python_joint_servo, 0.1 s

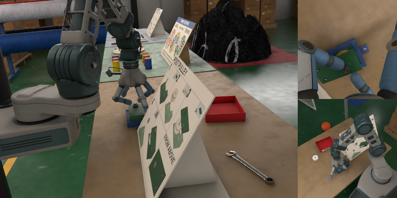R joints 38 -87 21 126 0 33 40, 396 137 43, 0 0 -100, 99 16 0, 24, tips 0 -22 127, 124 0 138, 0 22 128, -124 0 139. Torso joints 582. Base. Camera 176 -928 471, 24 91 -35, 96 -28 -8
arm.servo_j([0.657, -1.522, 0.372, 2.194, 0.004, 0.579, 0.702])
arm.gripper.move(0.024)
arm.move_thumb(0.000, -0.022, 0.127)
arm.move_index(0.124, 0.000, 0.138)
arm.move_middle(0.000, 0.022, 0.128)
arm.move_ring(-0.124, 0.000, 0.139)
torso.move(0.582)
base.move(0.000, 0.000, 0.000)

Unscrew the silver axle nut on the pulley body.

arm.servo_j([0.638, -1.500, 0.365, 2.204, 0.003, 0.576, 1.180])
arm.gripper.move(0.025)
arm.move_index(0.124, 0.000, 0.139)
arm.move_middle(0.000, 0.022, 0.127)
arm.move_ring(-0.124, 0.000, 0.138)
